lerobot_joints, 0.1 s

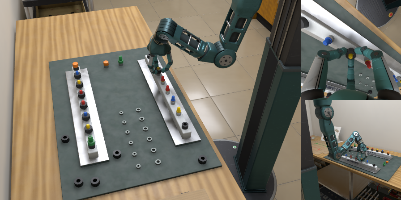R joints -4 5 121 -41 -109 -124, 398 -46 944, 1 0 -100, -31 95 0, 23, tips 0 -20 151, 17 10 152, -17 10 151. Torso joints 751. Base. Camera 468 1140 1804, -2 -75 -66, -100 3 0
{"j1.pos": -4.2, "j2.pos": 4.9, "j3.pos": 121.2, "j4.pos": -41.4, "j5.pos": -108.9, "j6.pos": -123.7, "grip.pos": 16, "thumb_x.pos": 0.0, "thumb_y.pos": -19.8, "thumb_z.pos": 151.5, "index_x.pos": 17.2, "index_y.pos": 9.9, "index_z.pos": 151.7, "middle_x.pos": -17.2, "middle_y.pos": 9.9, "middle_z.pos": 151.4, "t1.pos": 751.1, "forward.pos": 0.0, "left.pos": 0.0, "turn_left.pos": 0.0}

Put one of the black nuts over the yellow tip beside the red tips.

{"j1.pos": -4.2, "j2.pos": 5.3, "j3.pos": 120.6, "j4.pos": -41.4, "j5.pos": -109.0, "j6.pos": -123.7, "grip.pos": 6, "thumb_x.pos": 0.0, "thumb_y.pos": -11.3, "thumb_z.pos": 148.0, "index_x.pos": 5.7, "index_y.pos": 2.9, "index_z.pos": 146.2, "middle_x.pos": -7.2, "middle_y.pos": 3.9, "middle_z.pos": 146.8, "t1.pos": 751.0, "forward.pos": 0.0, "left.pos": 0.0, "turn_left.pos": 0.0}
